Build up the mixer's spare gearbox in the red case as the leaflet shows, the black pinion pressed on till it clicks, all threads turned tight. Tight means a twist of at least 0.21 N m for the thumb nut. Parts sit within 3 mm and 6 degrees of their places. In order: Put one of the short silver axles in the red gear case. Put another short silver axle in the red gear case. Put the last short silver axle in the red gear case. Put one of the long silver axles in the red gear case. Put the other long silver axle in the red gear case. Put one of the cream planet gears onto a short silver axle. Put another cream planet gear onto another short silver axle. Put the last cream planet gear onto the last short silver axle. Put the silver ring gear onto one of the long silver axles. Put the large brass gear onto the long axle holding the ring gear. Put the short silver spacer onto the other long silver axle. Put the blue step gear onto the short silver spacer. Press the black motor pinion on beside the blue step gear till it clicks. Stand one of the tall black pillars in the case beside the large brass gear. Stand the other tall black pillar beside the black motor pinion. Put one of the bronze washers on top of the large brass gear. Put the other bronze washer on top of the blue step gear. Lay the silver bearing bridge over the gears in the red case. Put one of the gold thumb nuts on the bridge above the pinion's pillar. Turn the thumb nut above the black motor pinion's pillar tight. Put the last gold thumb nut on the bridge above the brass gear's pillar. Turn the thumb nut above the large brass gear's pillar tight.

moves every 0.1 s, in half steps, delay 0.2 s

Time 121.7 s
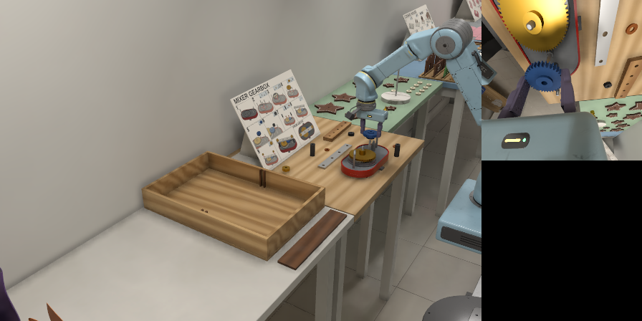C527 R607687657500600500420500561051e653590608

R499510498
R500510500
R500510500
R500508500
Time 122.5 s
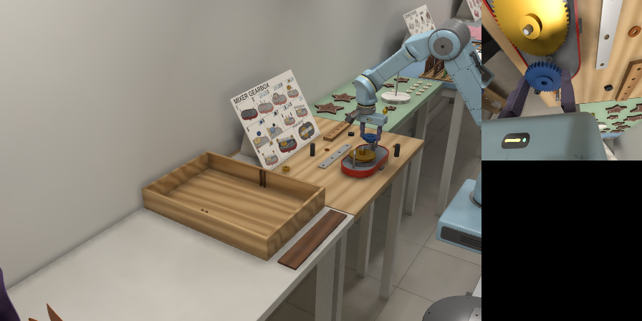C527 R607691657499600500420499561051e652591609

R497520499499500498500
R497530499
R500534500
R503528501
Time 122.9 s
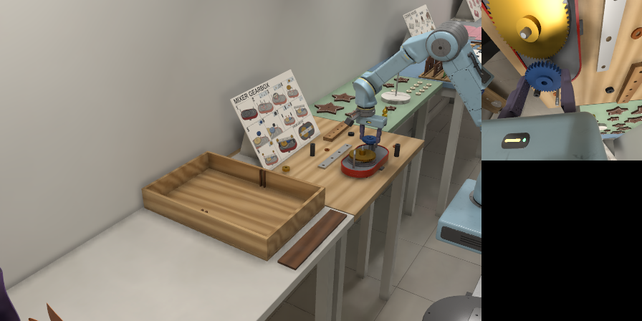C527 R607695657500600500420500561051e650593610

R500520500
R500510500
hold
R500500500
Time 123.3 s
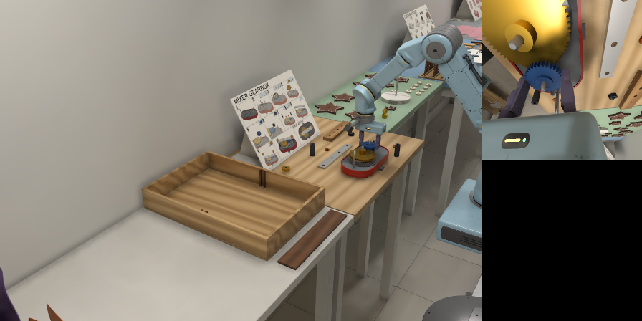C527 R607699657500600500420500561051e648595611

hold
R500500500500500500510
R500500500500500500506
hold
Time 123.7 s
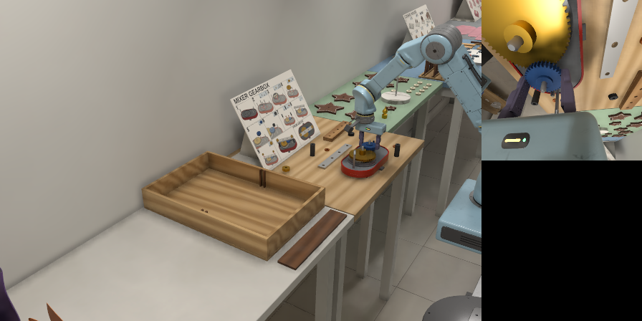C527 R607699657500600500420500561054e648595611

hold
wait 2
R498498501
R497496502
R498486501
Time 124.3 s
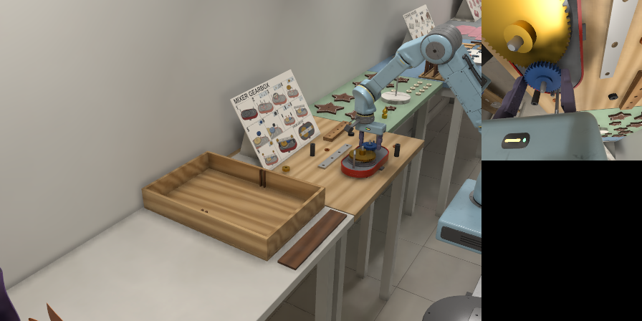C527 R607699657500600500420500561057e648595611

R499472503
R500456516
R500448535500500500473
R499456563
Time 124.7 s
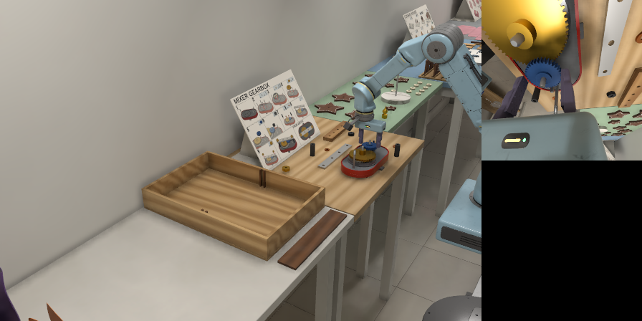C527 R606695658500600500420500561057e650593610

R499472586
R499488598
R501496601
R501502601
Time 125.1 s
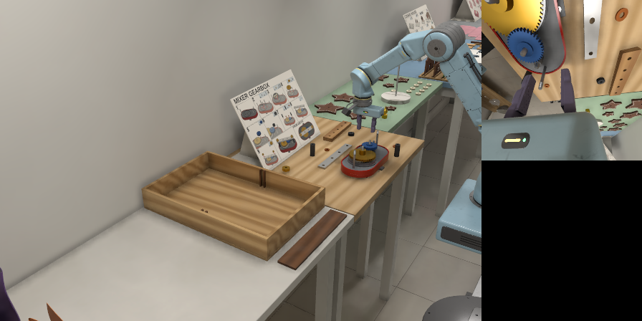C527 R606687673500600500420500561031e649596619

R501506601
R501514597
R501524597
R500544588
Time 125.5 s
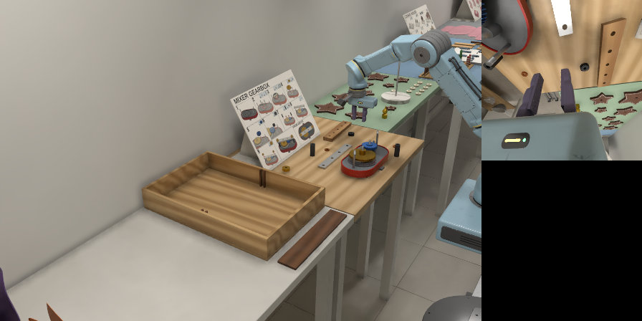C527 R606687695500600500420501560030e646607633

R500560576
R498570552501498502500
R497570532
R499554514
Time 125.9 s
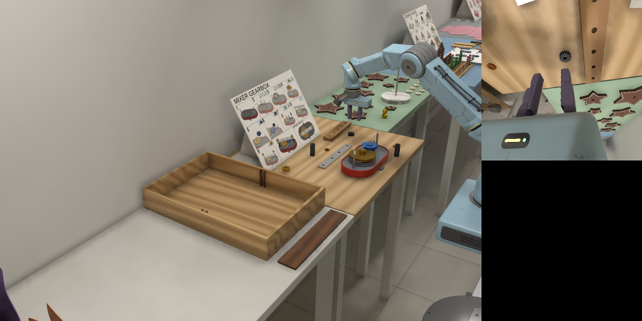C527 R606697713500600499420501560030e643621647

R500536504
R500516500
hold
R499500498
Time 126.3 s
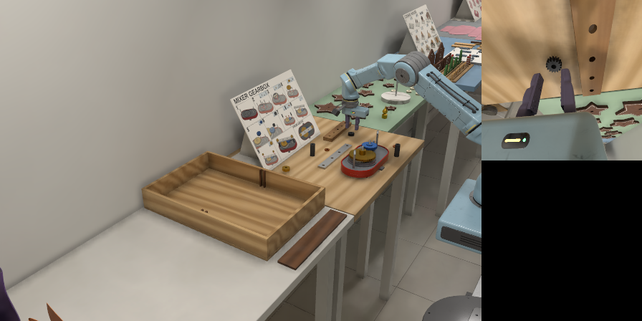C527 R606708716500600500420500560030e642626650

hold
hold
R502514499
R502526499
R502528499
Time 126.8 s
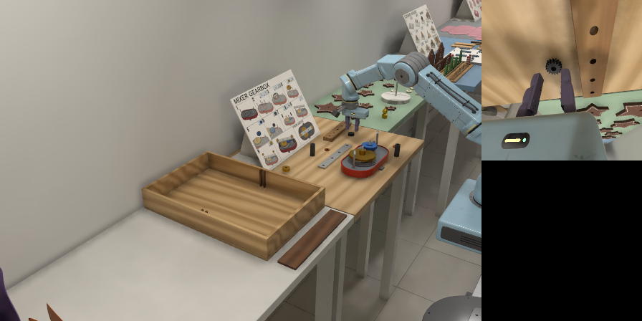C527 R606708716500600500420500560030e642626650

R502522499
R500512500
hold
hold
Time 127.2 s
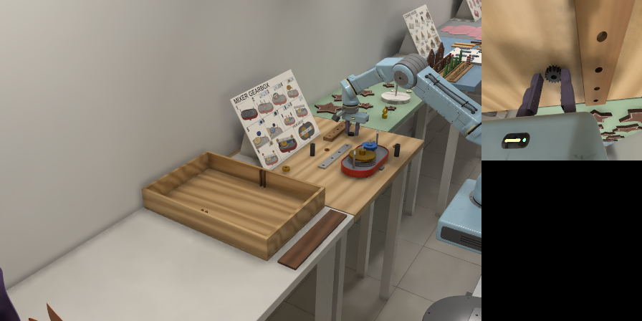C527 R606714716500600500420500560030e641628651

R502500499500502500481
hold
hold
hold
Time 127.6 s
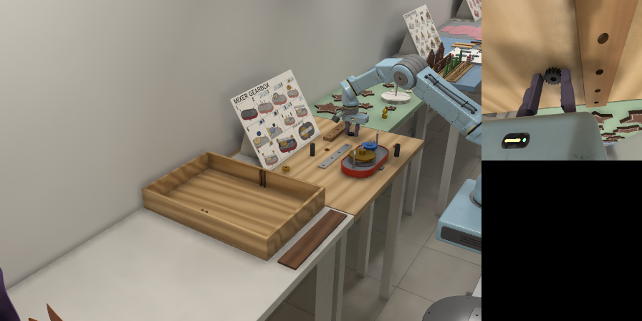C527 R607714716500600500420500561023e641628651

hold
hold
hold
hold
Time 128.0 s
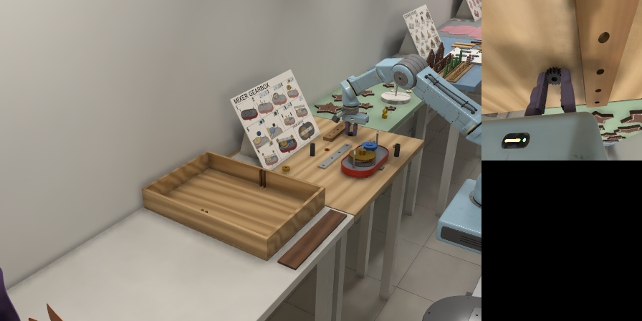C527 R607714716500600500420500561021e641628651

R499484498
R499462498
R500436496
R503418489
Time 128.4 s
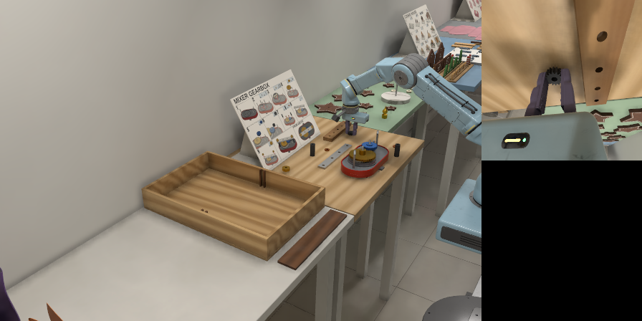C527 R606710716500600500420500561021e641626650

R505406476
R507408461
R511434436
R514460416
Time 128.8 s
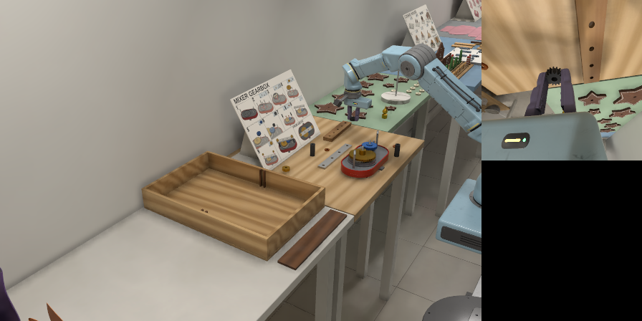C527 R607691711500600500420500561021e645614643

R515480403
R518494399
R519500397
R519500394
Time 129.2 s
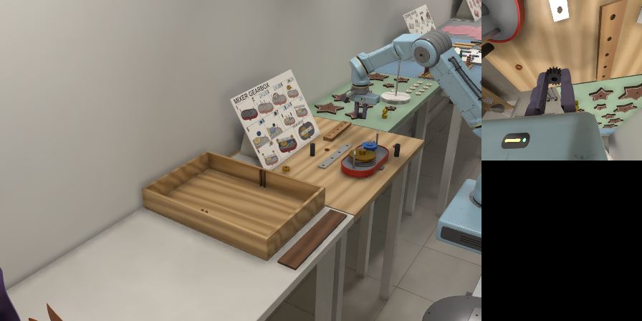C527 R611685690500600500420500561021e650600627

R519500401
R514504413
R511520436
R508536458
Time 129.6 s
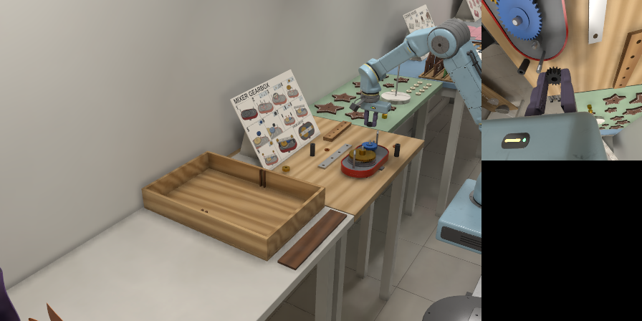C527 R615686669500600500420500561021e656590613

R503540477
R501532490
R501518497
hold
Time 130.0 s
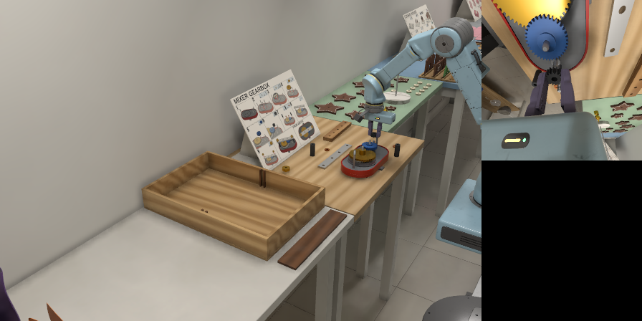C527 R616693663500600500420500561021e655591612

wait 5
R498502501
R499506503
R501510502500502500500
R501510502
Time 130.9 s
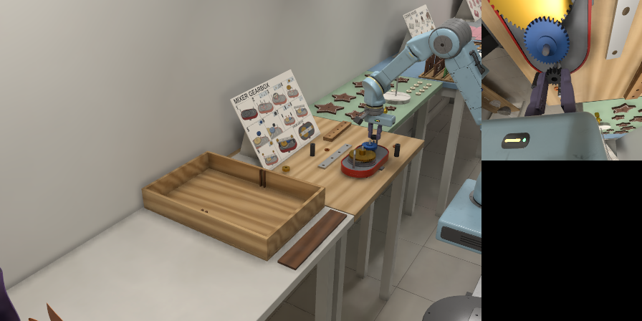C527 R616694663500600500420500561021e654591613

R500510500
R500510500
R500510500
R500510500
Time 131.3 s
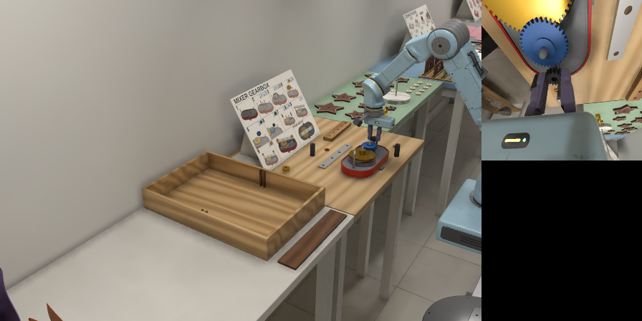C527 R616697663500600500421500561021e653592613

R500510500
R500510500
R500512500
R500512500
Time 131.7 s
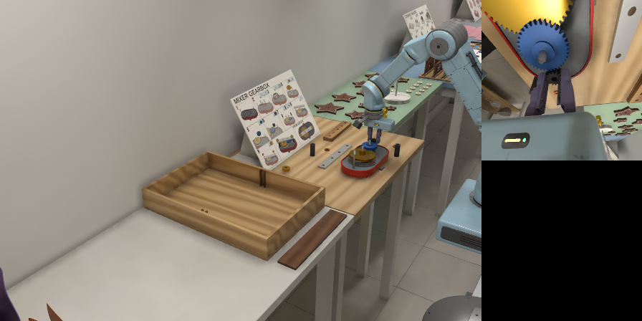C527 R616699663500600500421500561021e652593614

R500514500
hold
hold
R500506500
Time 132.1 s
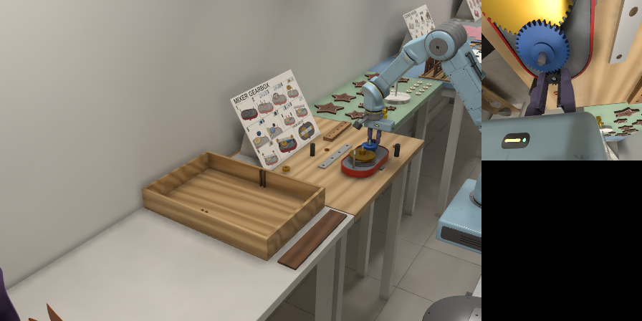C527 R616699663500600500421500561021e652593614

R500500500
R500498500
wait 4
R500498500500500500510
R500500500500500500506
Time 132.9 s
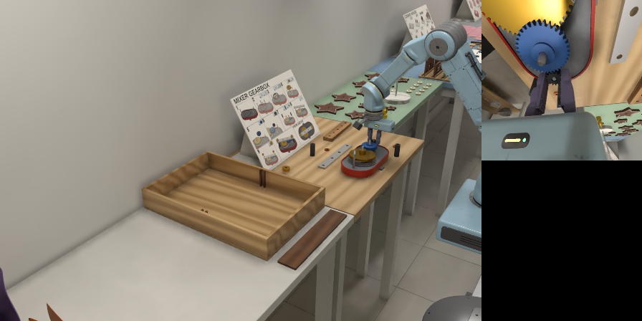C527 R616699663500600500421500561021e652593614

hold
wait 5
R498500501
R497498502
R497486502
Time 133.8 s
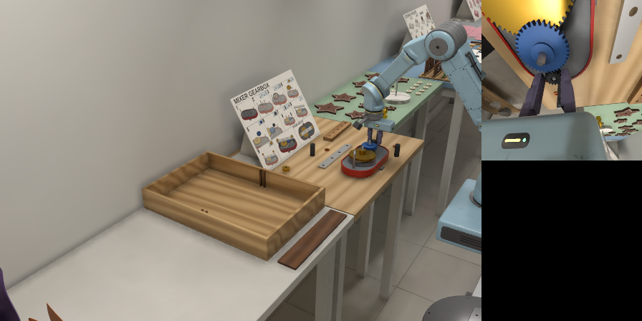C527 R616699663500600500421500561027e652593614

R501472502
R507454500
R519444501
R547454501
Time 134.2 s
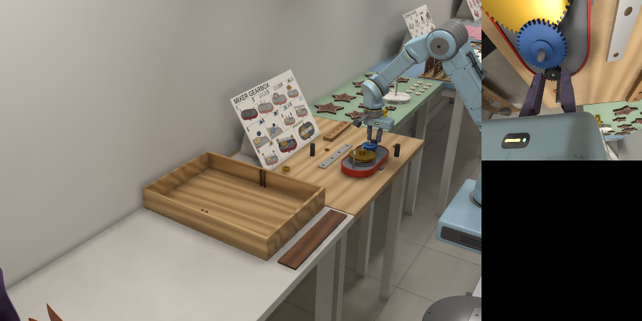C527 R616695663500600500421500561027e655591612

R573472502499500498500
R583498503499498498500
R580522502
R559544503
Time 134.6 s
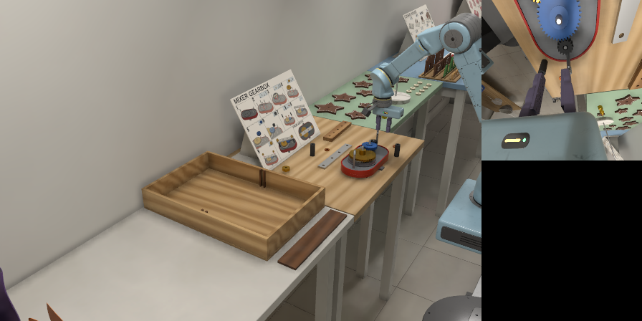C527 R628686664500600500421500561027e665585610

R538556501
R516550500
R506532499
R502514499
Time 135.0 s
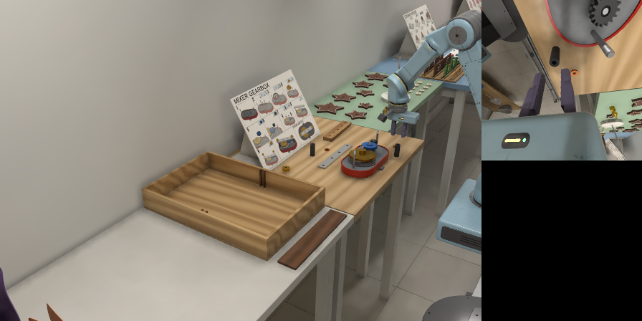C527 R639696664501600500421501561027e665587614

hold
hold
R498500501
hold
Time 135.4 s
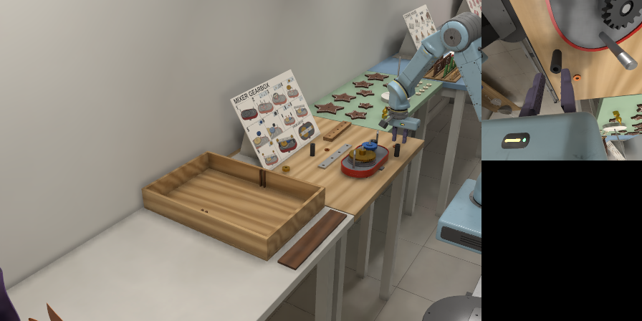C527 R639699664501600500420501561027e664587615

hold
hold
R500510500500498500500
R501520502
R501528502
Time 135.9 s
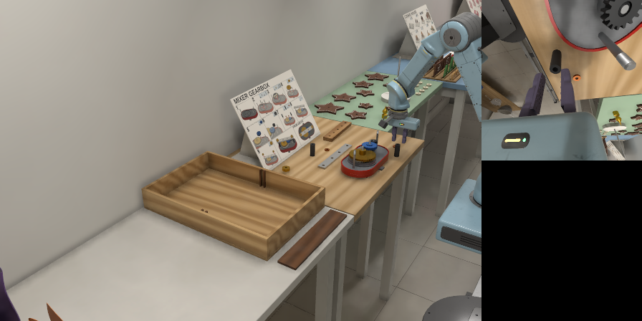C527 R639699664501600500420501560027e663588616

R500530500501500502500
R499526498
R502518499
hold
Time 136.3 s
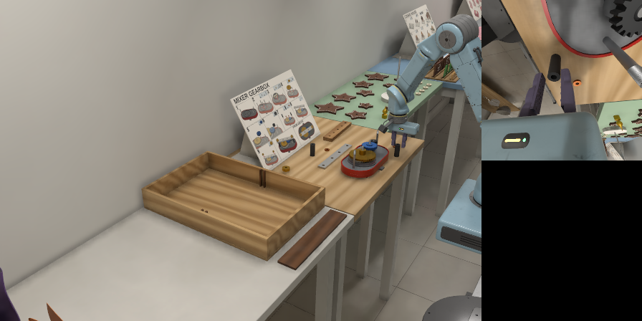C527 R639705664500600500420500560027e660590619

hold
R500500500500500500482
hold
hold
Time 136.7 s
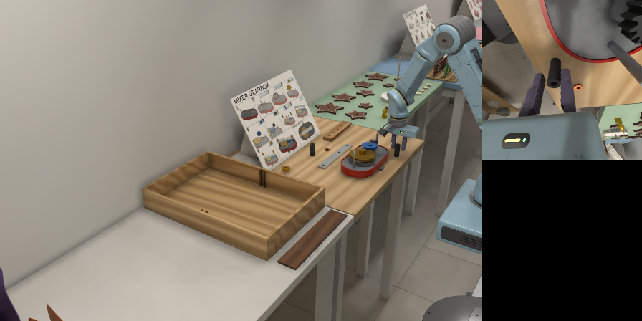C527 R639707664500600500420500560027e660591620

hold
hold
hold
hold
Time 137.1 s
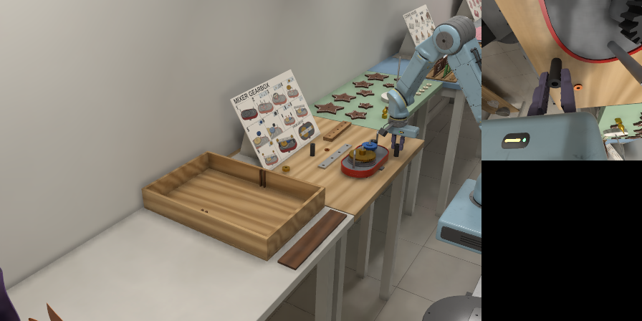C527 R639707664500600500420500560018e660591620

hold
R499484498
R499466498
R495442496
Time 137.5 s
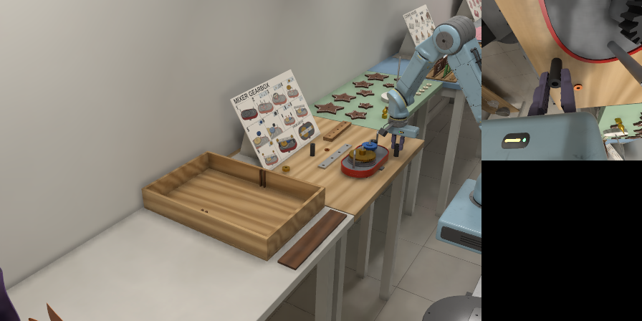C527 R639707664500600500420500560017e661590619

R486426492
R476418482
R462420474
R447432461
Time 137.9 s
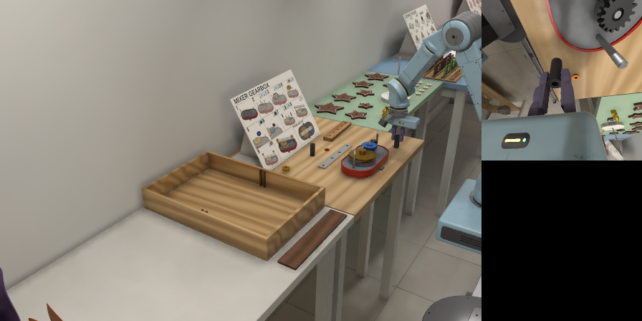C527 R637693663500600500420500560017e667584610

R435446452
R428466447
R421478444
R418490443
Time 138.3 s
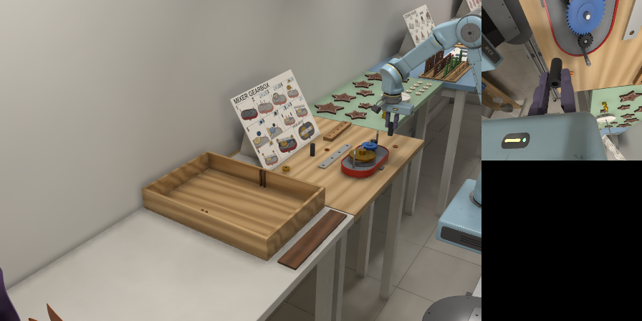C527 R625679654500600500420500560017e669582602

R417498442
R417502442
R420500442500500500500
R427502445
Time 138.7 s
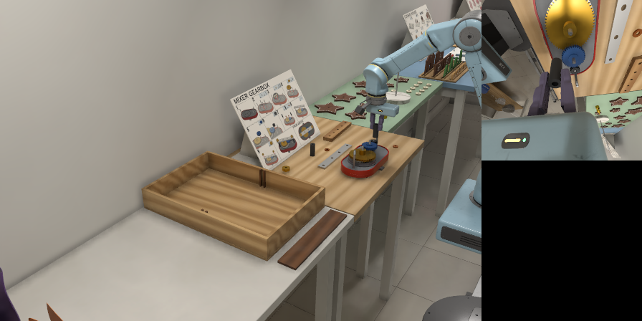C527 R607677641500600500420500560017e662584598

R440506456
R458510471
R477514484
R491510492
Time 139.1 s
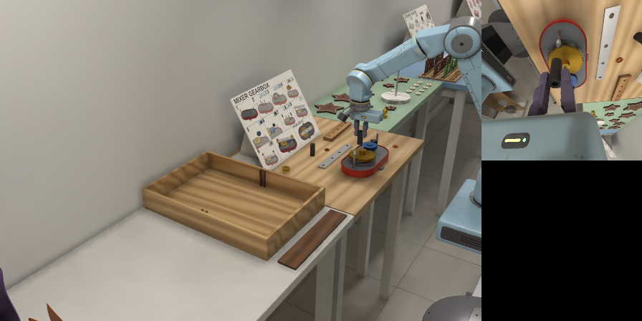C527 R593678630501600500420500560017e654588595

hold
hold
hold
hold
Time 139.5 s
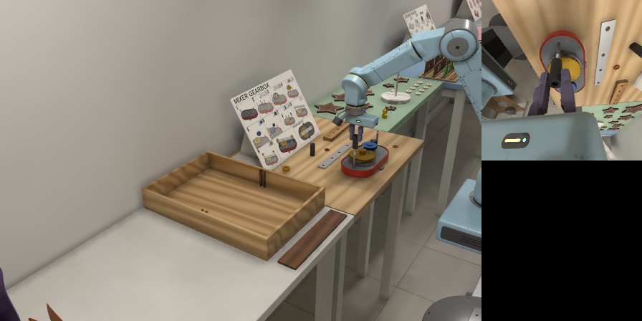C527 R591680629500600500420500560017e653588594

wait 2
R501502502
R501506502
R501508502
R498508501
R500508500
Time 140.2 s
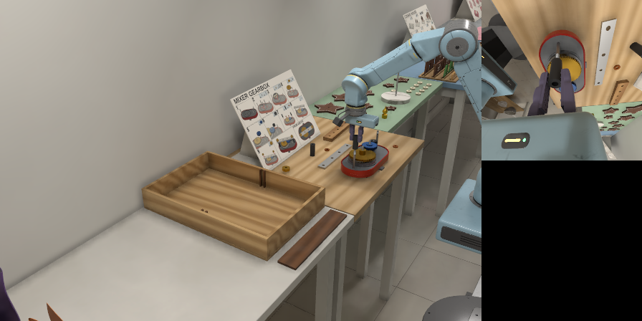C527 R591681629500600500420500560017e653589595

R500508500
R500508500
R500508500
R500506500
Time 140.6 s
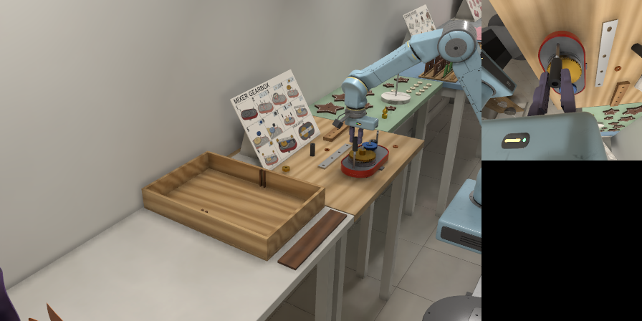C527 R591682629500600500420500560017e652589595

hold
hold
hold
R500512500
R500526500
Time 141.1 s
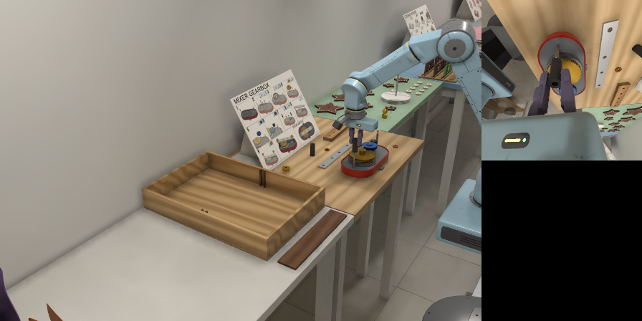C527 R591683629500600500420500560017e651589595

R500540500
R500546500
R500548500
R502546499
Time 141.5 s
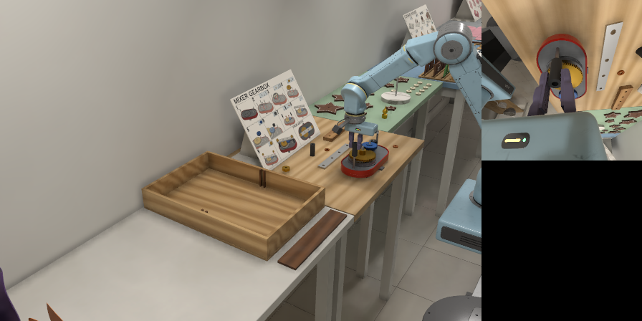C527 R591690629500600500420500560017e648592596

R500534500
R500524500
R500512500
hold
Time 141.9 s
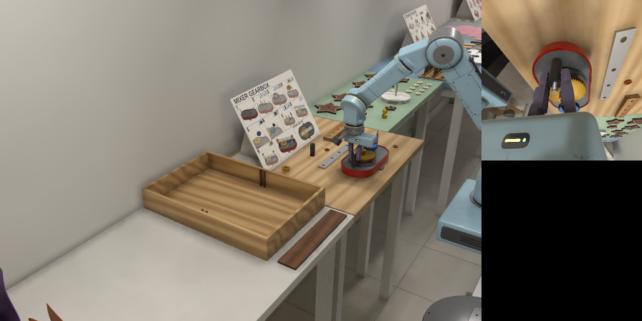C527 R591699629500600500420500560017e644595597

hold
R500500500500500500510
R500500500500500500506
hold
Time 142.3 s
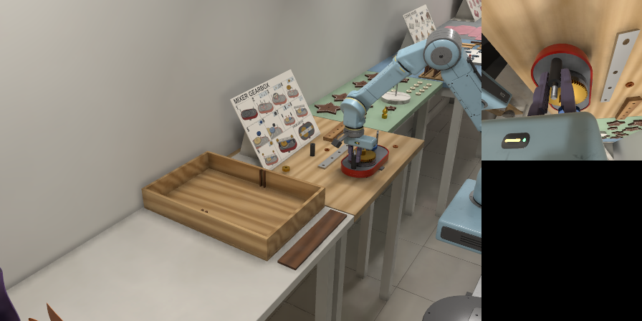C527 R591700629500600500420500560019e643595597

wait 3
R498500501
R497496502
R498486501
R500472500
